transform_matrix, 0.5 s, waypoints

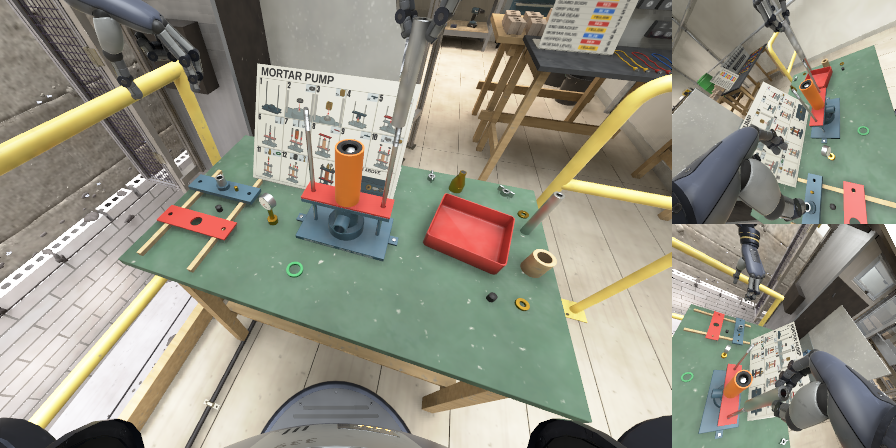R 501 -104 1182, 2 2 -100, 74 67 2, 13, tips 15 32 124, 23 62 125, 7 59 125, -10 43 56, -22 42 51. L 562 278 1091, 0 -1 -100, -34 94 0, 73, tips 15 -3 124, 24 -91 126, 7 -91 125, -10 -41 66, -22 -39 60. Base. Camera 127 -1 1263, 64 0 -77, 0 -100 0
right matrix: -0.669 0.743 0.017 0.501 0.743 0.669 0.017 -0.104 0.001 0.024 -1.000 1.182; gripper: 0.013; thumb: 0.015 0.032 0.124; index: 0.023 0.062 0.125; middle: 0.007 0.059 0.125; ring: -0.010 0.043 0.056; little: -0.022 0.042 0.051
left matrix: -0.941 -0.339 -0.003 0.562 -0.339 0.941 -0.006 0.278 0.005 -0.005 -1.000 1.091; gripper: 0.073; thumb: 0.015 -0.003 0.124; index: 0.024 -0.091 0.126; middle: 0.007 -0.091 0.125; ring: -0.010 -0.041 0.066; little: -0.022 -0.039 0.060
base: 0.000 0.000 0.000

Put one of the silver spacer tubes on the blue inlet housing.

right matrix: -0.669 0.743 0.016 0.502 0.744 0.668 0.016 -0.103 0.001 0.022 -1.000 1.173; gripper: 0.000; thumb: 0.017 0.053 0.117; index: 0.022 0.049 0.121; middle: 0.005 0.050 0.121; ring: -0.010 0.042 0.056; little: -0.021 0.042 0.051
left matrix: -0.941 -0.340 -0.003 0.562 -0.340 0.941 -0.006 0.279 0.005 -0.005 -1.000 1.091; ring: -0.010 -0.040 0.065
